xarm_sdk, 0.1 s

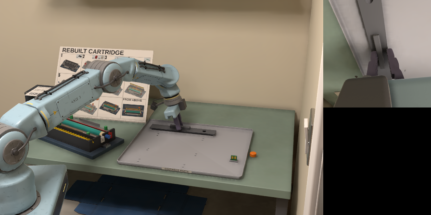R 568 532 811, 26 -8 -96, -31 -95 0, 21. Base. Camera 447 -1078 1529, 3 93 -37, 100 -4 -2
arm.set_servo_cartesian([568.1, 531.8, 810.7, -179.8, -15.9, -18.2])
arm.set_gripper_position(244)
base.move(0.0, 0.0, 0.0)

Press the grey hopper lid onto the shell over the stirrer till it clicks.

arm.set_servo_cartesian([567.8, 531.2, 807.5, -179.8, -16.0, -18.3])
base.move(0.0, 0.1, 0.0)
